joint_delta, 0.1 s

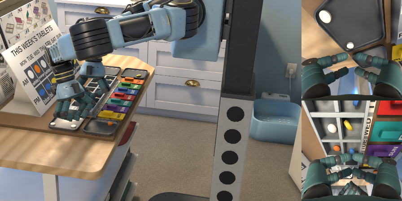R joints 59 8 -82 92 -117 78 78, 382 111 826, -1 27 -96, -100 -3 1, 1, tips 19 -8 110, 19 9 110, -19 7 108, -19 -7 109. L joints 88 52 -114 105 -88 87 -67, 369 270 824, -35 19 -92, -49 -87 0, 13, tips 19 15 109, 19 -15 109, -19 -14 109, -19 14 109. Torso joints 684. Base. Camera -84 1421 1492, 17 -88 -43, -98 -21 3

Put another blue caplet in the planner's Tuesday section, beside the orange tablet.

R497500498497498496498499t500502499i500497498m500500500r500500500 L494497498495497494499504t500503500i500497500m500496500r500504500 B500500500
